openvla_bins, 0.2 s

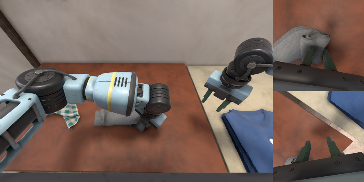R 287 48 459, 0 65 76, 70 54 -46, 46. L 38 137 535, -14 55 82, 74 61 -28, 28. Base. Head 0 50. Camera 1342, 0 -64 -77

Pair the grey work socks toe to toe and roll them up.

128 128 128 128 128 128 107 125 126 129 128 128 128 42 128 128 128 128 128
